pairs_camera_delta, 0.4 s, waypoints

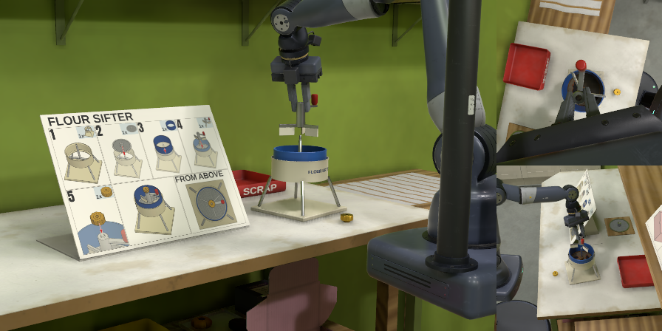R 127 -143 1766, 15 86 49, 92 7 -39, 20. Base. Camera 408, 1 -99 -16

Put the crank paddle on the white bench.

position x=-3 y=-31 z=-23 rotation rx=+0.0 ry=-13.3 rz=-2.3 grip=-19 | base forward=+0 left=+0 turn_left=+0.0
